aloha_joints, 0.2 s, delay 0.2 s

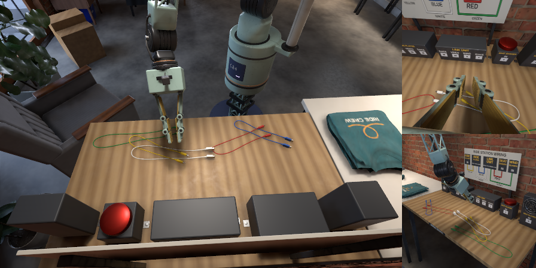R joints -3 38 126 -71 -33 31, 772 204 177, 39 53 -76, 74 -67 -8, 22. Torso joints 154. Camera 982 574 770, -40 -42 -82, -71 70 -1
[-0.044, 0.655, 2.194, -1.231, -0.568, 0.546, 0.13, 0.154]

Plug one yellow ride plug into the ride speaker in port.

[0.026, 0.693, 2.082, -1.668, -0.652, 0.591, 0.13, 0.154]
